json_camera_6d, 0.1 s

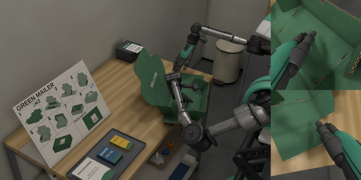R 320 -138 2016, 39 69 61, -84 53 -6, 30, tips 55 104 74, 27 143 97, 4 153 102, -18 145 97, -40 123 85. L 210 104 1735, -9 94 34, -44 27 -86, 29, tips 56 -104 74, 27 -143 96, 4 -153 102, -17 -142 101, -40 -121 88. Base. Camera 1954, -1 -80 -60
{"right": {"position": [0.320, -0.138, 2.016], "rotation": [0.363, 0.494, -0.790, -0.845, 0.532, -0.055], "gripper": 0.030, "thumb": [0.055, 0.104, 0.074], "index": [0.027, 0.143, 0.097], "middle": [0.004, 0.153, 0.102], "ring": [-0.018, 0.145, 0.097], "little": [-0.040, 0.123, 0.085]}, "left": {"position": [0.210, 0.104, 1.735], "rotation": [0.893, 0.226, -0.388, -0.440, 0.268, -0.857], "gripper": 0.029, "thumb": [0.056, -0.104, 0.074], "index": [0.027, -0.143, 0.096], "middle": [0.004, -0.153, 0.102], "ring": [-0.017, -0.142, 0.101], "little": [-0.040, -0.121, 0.088]}, "base": [0.000, 0.000, 0.000]}

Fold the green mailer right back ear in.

{"right": {"position": [0.320, -0.126, 2.028], "rotation": [0.365, 0.499, -0.786, -0.846, 0.531, -0.056], "gripper": 0.029, "thumb": [0.055, 0.104, 0.074], "index": [0.026, 0.143, 0.097], "middle": [0.004, 0.153, 0.102], "ring": [-0.018, 0.146, 0.097], "little": [-0.039, 0.123, 0.085]}, "left": {"position": [0.209, 0.110, 1.735], "rotation": [0.894, 0.213, -0.395, -0.437, 0.207, -0.875], "gripper": 0.013, "thumb": [0.056, -0.104, 0.074], "index": [0.027, -0.144, 0.096], "middle": [0.005, -0.134, 0.120], "ring": [-0.018, -0.145, 0.097], "little": [-0.040, -0.123, 0.085]}, "base": [0.000, 0.000, 0.000]}
